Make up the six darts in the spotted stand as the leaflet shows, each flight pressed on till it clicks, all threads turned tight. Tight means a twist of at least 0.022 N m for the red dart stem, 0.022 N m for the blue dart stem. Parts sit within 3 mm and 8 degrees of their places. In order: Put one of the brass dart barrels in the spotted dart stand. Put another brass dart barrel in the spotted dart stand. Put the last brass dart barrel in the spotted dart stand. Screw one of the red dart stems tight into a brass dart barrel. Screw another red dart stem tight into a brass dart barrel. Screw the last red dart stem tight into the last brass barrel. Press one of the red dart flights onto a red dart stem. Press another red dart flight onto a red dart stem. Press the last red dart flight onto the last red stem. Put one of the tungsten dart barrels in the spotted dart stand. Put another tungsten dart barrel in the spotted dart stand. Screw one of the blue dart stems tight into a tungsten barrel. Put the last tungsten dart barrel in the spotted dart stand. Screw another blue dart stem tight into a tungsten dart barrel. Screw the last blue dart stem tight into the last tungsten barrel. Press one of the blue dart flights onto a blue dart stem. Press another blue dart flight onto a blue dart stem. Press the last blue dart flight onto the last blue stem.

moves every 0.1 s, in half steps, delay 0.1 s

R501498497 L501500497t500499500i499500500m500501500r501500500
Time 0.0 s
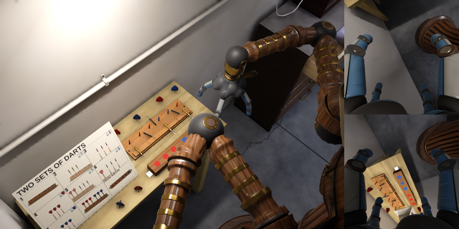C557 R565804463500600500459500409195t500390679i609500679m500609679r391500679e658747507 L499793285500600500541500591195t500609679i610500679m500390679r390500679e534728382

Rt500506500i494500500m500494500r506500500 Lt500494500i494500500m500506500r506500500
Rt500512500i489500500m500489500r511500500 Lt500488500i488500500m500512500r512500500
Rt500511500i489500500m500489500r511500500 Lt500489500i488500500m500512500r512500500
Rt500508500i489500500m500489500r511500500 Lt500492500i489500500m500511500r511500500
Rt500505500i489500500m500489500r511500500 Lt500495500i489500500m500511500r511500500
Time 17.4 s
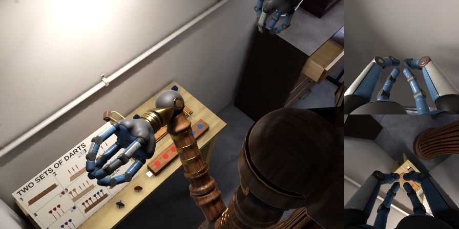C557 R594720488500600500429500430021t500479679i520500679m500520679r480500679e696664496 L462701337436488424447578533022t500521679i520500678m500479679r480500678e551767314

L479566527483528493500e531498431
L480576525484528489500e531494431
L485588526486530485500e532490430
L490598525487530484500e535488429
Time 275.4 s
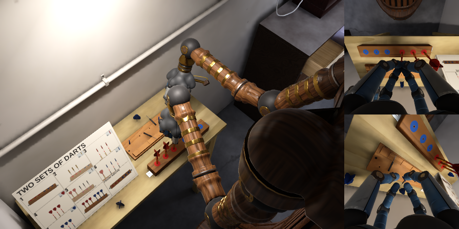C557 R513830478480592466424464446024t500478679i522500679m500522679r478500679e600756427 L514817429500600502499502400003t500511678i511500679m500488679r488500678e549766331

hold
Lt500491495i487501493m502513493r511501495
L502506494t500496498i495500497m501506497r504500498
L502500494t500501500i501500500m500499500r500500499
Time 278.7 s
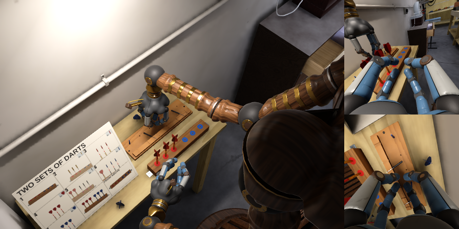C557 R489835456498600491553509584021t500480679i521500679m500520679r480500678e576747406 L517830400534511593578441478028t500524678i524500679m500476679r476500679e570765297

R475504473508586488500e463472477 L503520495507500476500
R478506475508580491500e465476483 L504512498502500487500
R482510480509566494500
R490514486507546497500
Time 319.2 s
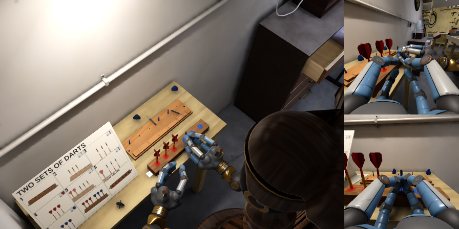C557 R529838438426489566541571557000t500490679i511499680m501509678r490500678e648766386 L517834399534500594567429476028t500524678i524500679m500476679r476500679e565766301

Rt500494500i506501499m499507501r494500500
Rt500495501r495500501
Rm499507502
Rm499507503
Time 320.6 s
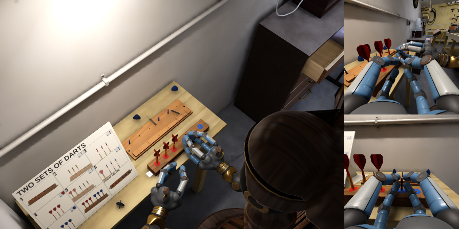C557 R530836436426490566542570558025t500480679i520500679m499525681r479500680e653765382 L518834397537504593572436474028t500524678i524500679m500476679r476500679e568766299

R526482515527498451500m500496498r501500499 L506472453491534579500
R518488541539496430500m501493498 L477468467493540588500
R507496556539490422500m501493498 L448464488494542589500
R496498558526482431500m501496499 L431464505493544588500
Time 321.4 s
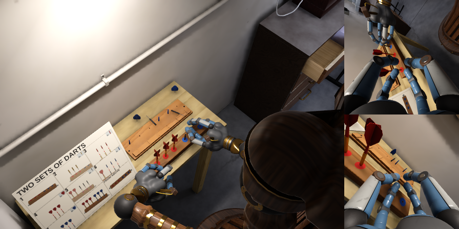C557 R531835453421536550556506583021t500480679i520500679m500520679r480500679e665761372 L500823390540568562561531427028t500524678i524500679m500476679r477500679e561766298

R455498540495456458500 L434480549478562570500
R450498541515444450500e447524587 L444484546477556557500
R448498540533432450500e427522581 L455488537479546544500
R448500532539424451500 L468492524486532531500
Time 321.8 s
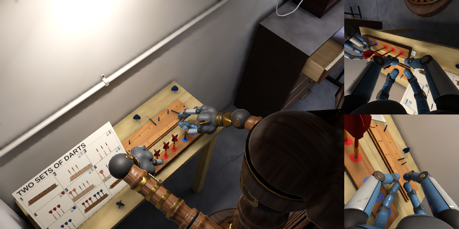C557 R521836461425562524523489597021t500480679i520500679m500520679r480500679e656766390 L486820399524590537507536407028t500524678i524500679m500476679r476500679e551767312

R447500527536422455500 L483494515491520520500
R446496521532420457500 L493496507495510511500
R444498517531416456500
R440498509528416456500
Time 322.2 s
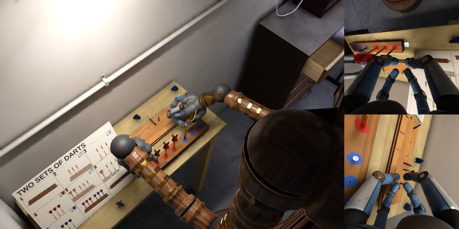C557 R510837466441581503458466584021t500480679i520500679m500520679r480500679e632767405 L481820402516595528490530405028t500524678i524500679m500476679r476500679e549767315

R440498502524420455500
R443500495520426453500
R448498491515436454500
R452498489511444456500
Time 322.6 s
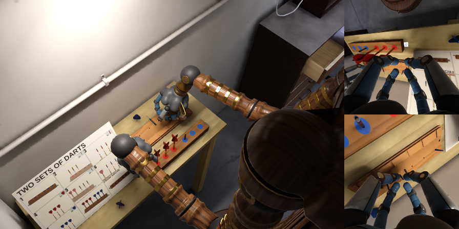C557 R499838466473596492410478539021t500480679i520500679m500520679r480500679e604759419 L481820402516595528490530405028t500524678i524500679m500476679r476500679e550767315

R458500490510452461500
R465506490508460467500
R477514494507470476500
R492518497
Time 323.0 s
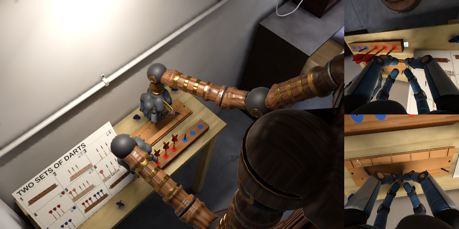C557 R491840465503600493400503505021t500480679i520500679m500520679r480500679e581746428 L481820402516595528490530405028t500524678i524500679m500476679r476500679e550767315

R501514498501498498500
hold
R503498499
hold
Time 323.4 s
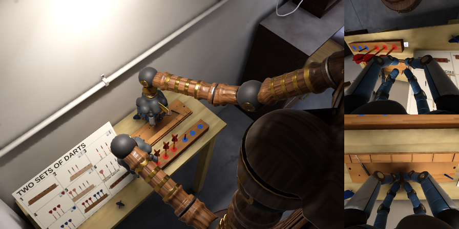C557 R490842465506600495400506502021t500480679i520500679m500520679r480500679e579745428 L481820402516595529490530405028t500524678i524500679m500476679r476500679e550767315

hold
hold
hold
R503508502500510500500
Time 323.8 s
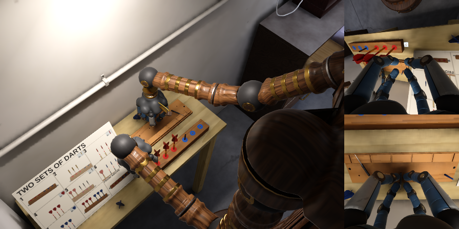C557 R490842465506600495400506502021t500480679i520500679m500520679r480500679e579745428 L481820402516594529490530405028t500524678i524500679m500476679r476500679e550767315

R505516503502518501500
R505522503502514501500
R504526501
R504522498
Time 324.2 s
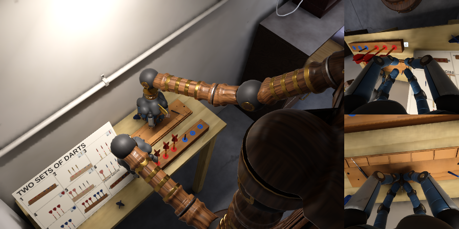C557 R490847465505600495401506511021t500480679i520500679m500520679r480500679e578744429 L481820402516595529490530405028t500524678i524500679m500476679r476500679e550767315

R504516498
hold
R506504499
Rr499501501
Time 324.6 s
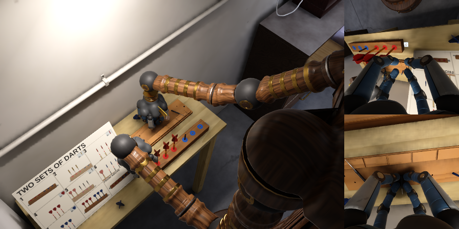C557 R490849465505600495401505511020t500480679i520500679m500519678r480499678e577743429 L481820402516594529490530405028t500524678i524500679m500476679r476500679e550767315

Rm499502501
Rt500503500i497500500m499500501r501501501
Rt500505500i495500500m499497501r503501501
Rt500505500i495500500r503501501
Rt500506500i495500500m499496501r504501501
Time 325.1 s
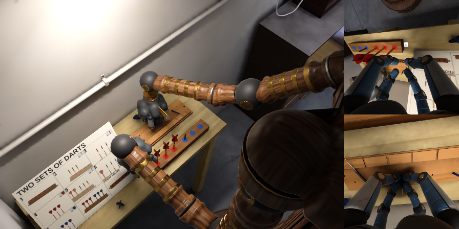C557 R490849465504600495401505511014t500484679i517500679m500517678r483499678e577743429 L481820402516594529490530405028t500524678i524500679m500476679r476500679e550767315

Rt500505500i495500500m500496501r504501501
Rt500506499i494500499m500496500r505501500
Rt500506500i494500500m500495500r505501500
Rt500501500i494500500m500500499r506500500
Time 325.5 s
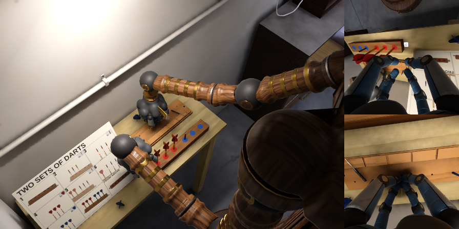C557 R490849465504600495401505511004t500489680i512500679m500513679r487500679e577743429 L481820402516594529490530405028t500524678i524500679m500476679r476500679e550767315

Rt500503498i496500498m500496498r504500498
Rt500507495i491500493m500491494r508500494
Rt500507496i492500494m500491495
Rt500507497i490500495m500490496r510499495
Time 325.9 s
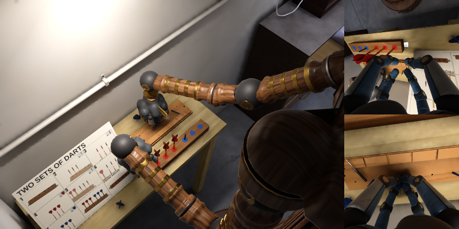C557 R490849465505600495401505511001t500491679i511500679m500512678r489501679e577743429 L481820402516594529490530405028t500524678i524500679m500476679r476500679e550767315

Rt500507496i489501494m500490495r511499495
Rt500508495i488501493m500489494r512499494
Rt500509495i487501492m500488493r513499493
Rt500510495i486501492m500487493r514499492
Rt500511494i485501491m500486492r515499491
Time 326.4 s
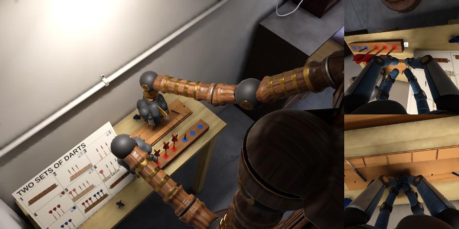C557 R490849465505600495401505511001t500491679i511499679m500511678r489501679e577743429 L481820402516594529490530405028t500524678i524500679m500476679r476500679e550767315

R507504497i483501490m500484491r516499490
R504500498t500512493i482500489m500483490r517499490
R502494501t500513492i481500488m500482489r518499489
R502490501
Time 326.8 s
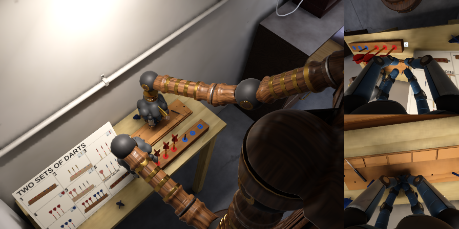C557 R490849465505600495401505511000t500491679i510500679m500511679r489501679e577743429 L481820402516594529490530405028t500524678i524500679m500476679r476500679e550767315

R502484501
R503480499
R504476501
R505474503
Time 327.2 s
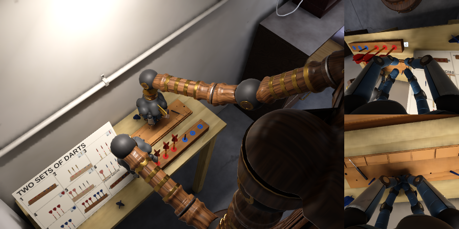C557 R490846466505600495401505511000t500491679i511500679m500511679r489501679e578744428 L481820402516594529490530405028t500524678i524500679m500476679r476500679e550767315

R507472505
R507476507
R509482508
hold
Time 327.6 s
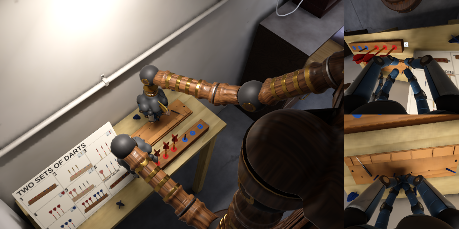C557 R491841467505600495401505511000t500491679i511500679m500511679r489501679e581746428 L481820402516594529490530405028t500524678i524500679m500476679r476500679e550767315

R504496501
hold
hold
R508490498504488505500
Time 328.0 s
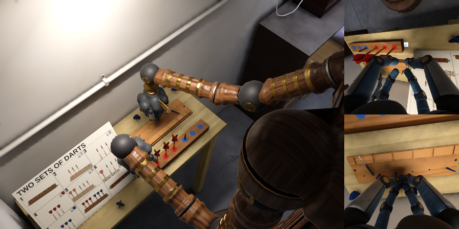C557 R491840467505600495401505511000t500491679i511500679m500511679r489501679e581746428 L481820402516594529490530405028t500524678i524500679m500476679r476500679e550767315

R512478496510474510500
R519468494517458514500
R521458490522444518500
R526452487529434518500
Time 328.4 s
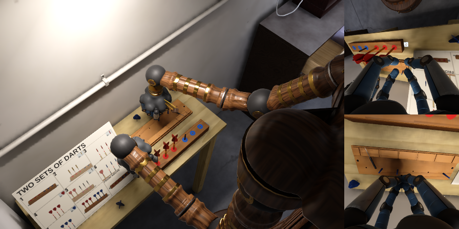C557 R494833466495600506402496481000t500491679i511500679m500511679r489501679e594755423 L481820402516594529490530405028t500524678i524500679m500476679r476500679e550767315

R529446486539424517500
R531444483549416514500
R538448480556414510500
R546456476563414504500
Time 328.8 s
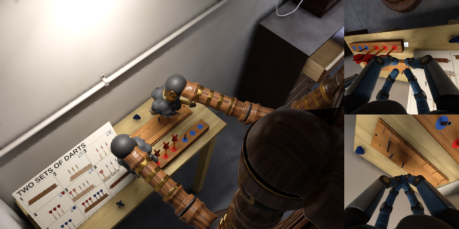C557 R499821464474592530431504427000t500491679i511500679m501511679r489501679e617765411 L481820402516594529490530405028t500524678i524500679m500476679r476500679e550767315

R554468474570418497500
R561478472575424494500
R566490468580428490500
R572500467583434485500
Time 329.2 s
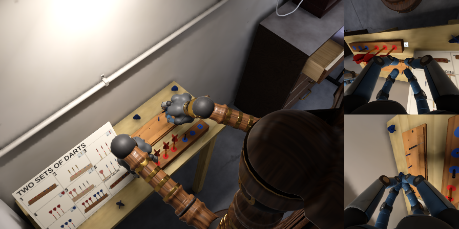C557 R513816458451568555489558419000t500491679i511500679m501511679r489501679e644767393 L481820402516594529490530405028t500524678i524500679m500476679r476500679e549767315

R568504469580446483500
R561504472576456482500
R553508476571464481500
R545512478564472481500
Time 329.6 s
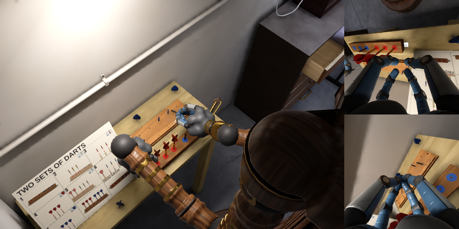C557 R524816453441545567518588456000t500491679i511500679m501511679r489501679e665764383 L482820402516594529490530405028t500524678i524500679m500476679r476500679e549767316

R541514480559478482500
R537518482559480482500e530492509
R536526483560482481500
R533532484561486479500 L503498499
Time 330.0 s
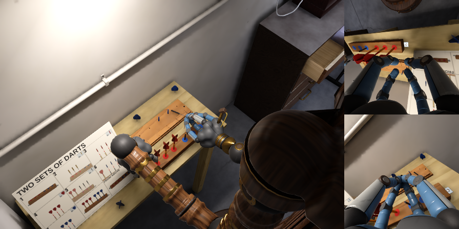C557 R531819450436524573536593501000t500491679i511500679m501511679r489501679e672762384 L481820402516594529490530405028t500524678i524500679m500476679r476500679e549767316

R533534484563490480500
R529534486560492481500
R525536488555496480500
R517532493535498488500
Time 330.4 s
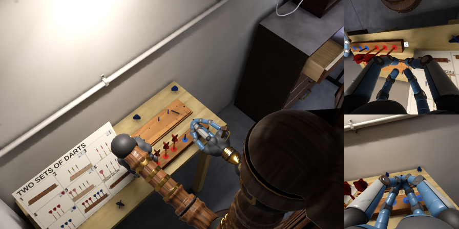C557 R537826447433502575549576542000t500491679i511500679m501511679r489501679e668763389 L482820402516595528490530405028t500524678i524500679m500476679r476500679e549767316

R508524496514500497500
R504514498
hold
R503498499498500499500
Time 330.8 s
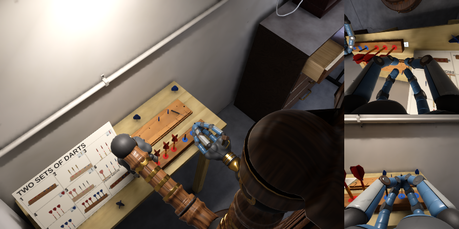C557 R538830446433498574550572547000t500491679i511500679m501511679r489501679e665764391 L481820402516595528490530405028t500524678i524500679m500476679r476500679e549767316

R503498499
hold
hold
R499508502502500504500
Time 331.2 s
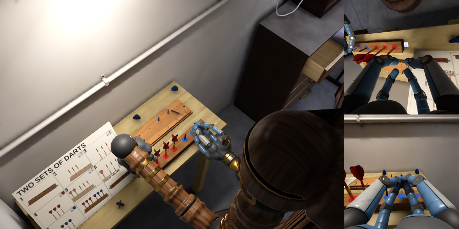C557 R538829446433499574551572547000t500491679i511500679m501511679r489501679e666764391 L482820402516595528490530405028t500524678i524500679m500476679r476500679e549767316

R496514502505500506500
hold
hold
hold
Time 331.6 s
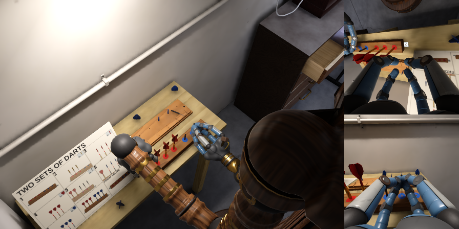C557 R537831447433495574549573549000t500491679i511500679m501511679r489501679e662765392 L481820402516595528490530405028t500524678i524500679m500476679r476500679e549767316

hold
R501500498
R499502497
hold
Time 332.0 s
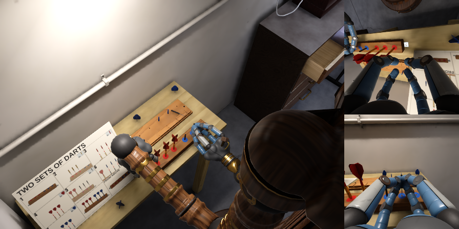C557 R537832446433495574549573549000t500491679i511500679m501511679r489501679e662765392 L482820402516595528490530405028t500524678i524500679m500476679r476500679e549767315

R501502498
R503504499
R503506499
R503506499
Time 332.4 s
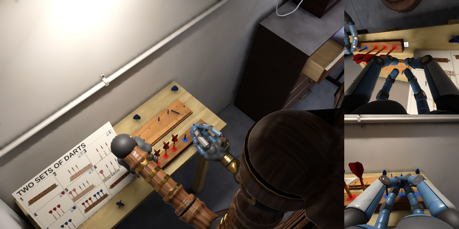C557 R537833446433495574549573549000t500491679i511500679m501511679r489501679e661765392 L481820402516595528490530405028t500524678i524500679m500476679r476500679e549767316

R503504499
R501502498
hold
hold
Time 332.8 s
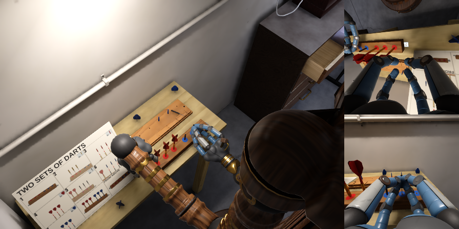C557 R537833446433495574549573549000t500491679i511500679m501511679r489501679e660765392 L481820402516595528490530405028t500524678i524500679m500476679r476500679e549767316

hold
R503508499
R503516499
R501518498
R500518500
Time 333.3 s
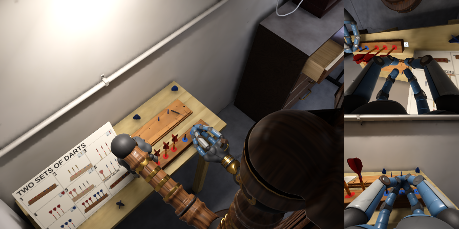C557 R537836446433495574549573549000t500491679i511500679m501511679r489501679e658766393 L482820402516595528490530405028t500524678i524500679m500476679r476500679e549767316

R503512499
R503506499
R501502498
hold
